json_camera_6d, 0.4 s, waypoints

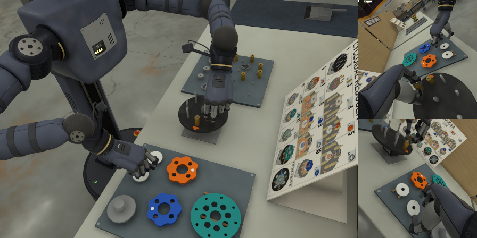R -116 145 804, 10 68 73, 99 1 -14, 32, tips 15 15 108, 16 79 109, 6 43 75, -10 40 66, -22 39 60. L 95 -11 836, 1 71 70, 19 -69 70, 5, tips 15 -36 124, 24 -56 125, 5 -57 125, -10 -43 56, -22 -42 51. Base. Camera 707, -9 -68 -73
{"right": {"position": [-0.116, 0.145, 0.804], "rotation": [0.101, -0.736, 0.670, 0.990, 0.009, -0.139], "gripper": 0.032, "thumb": [0.015, 0.015, 0.108], "index": [0.016, 0.079, 0.109], "middle": [0.006, 0.043, 0.075], "ring": [-0.010, 0.040, 0.066], "little": [-0.022, 0.039, 0.060]}, "left": {"position": [0.095, -0.011, 0.836], "rotation": [-0.982, -0.121, 0.144, 0.187, -0.691, 0.698], "gripper": 0.005, "thumb": [0.015, -0.036, 0.124], "index": [0.024, -0.056, 0.125], "middle": [0.005, -0.057, 0.125], "ring": [-0.010, -0.043, 0.056], "little": [-0.022, -0.042, 0.051]}, "base": [0.000, 0.000, 0.000]}

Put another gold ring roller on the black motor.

{"right": {"position": [-0.116, 0.145, 0.804], "rotation": [0.101, -0.736, 0.670, 0.990, 0.009, -0.139], "gripper": 0.032, "thumb": [0.015, 0.014, 0.108], "index": [0.016, 0.079, 0.109], "middle": [0.006, 0.044, 0.075], "ring": [-0.010, 0.041, 0.066], "little": [-0.021, 0.039, 0.060]}, "left": {"position": [0.096, -0.003, 0.845], "rotation": [-0.982, -0.121, 0.143, 0.187, -0.692, 0.698], "gripper": 0.000, "thumb": [0.016, -0.053, 0.118], "index": [0.022, -0.046, 0.121], "middle": [0.005, -0.047, 0.120], "ring": [-0.010, -0.043, 0.056], "little": [-0.021, -0.042, 0.051]}, "base": [0.000, 0.000, 0.000]}
